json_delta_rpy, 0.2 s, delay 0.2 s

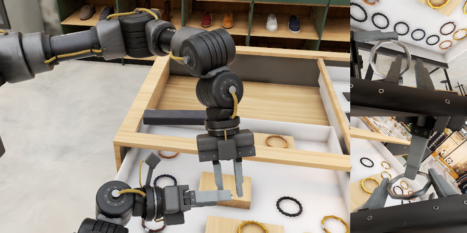R 636 124 242, 92 37 -13, 32 -51 80, 75. L 660 136 255, 20 -43 -88, 97 20 12, 26. Camera 643 -382 788, -15 81 -56, 98 18 -1

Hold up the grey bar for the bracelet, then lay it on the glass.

{"right": {"grip": 0.59}, "left": {"position": {"x": -2.9, "y": 5.2, "z": 9.1}, "rotation": {"roll": 0.0, "pitch": 0.0, "yaw": -0.5}, "grip": 0.27}}
